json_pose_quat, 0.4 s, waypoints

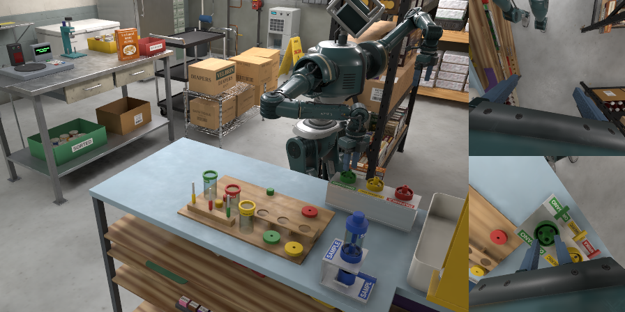R 371 -358 159, 1 0 -100, 21 98 1, 29. L 304 246 351, 0 0 -100, -1 100 0, 110. Base. Camera 1022 -1518 861, -66 59 -47, 66 75 1
{"right": {"position": [0.371, -0.358, 0.159], "rotation": [0.006, 0.108, 0.994, 0.003], "gripper": 0.029}, "left": {"position": [0.304, 0.246, 0.351], "rotation": [0.002, -0.005, 1.000, 0.000], "gripper": 0.110}, "base": [0.000, 0.000, 0.000]}

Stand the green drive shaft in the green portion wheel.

{"right": {"position": [0.371, -0.358, 0.179], "rotation": [0.004, 0.108, 0.994, 0.003]}}
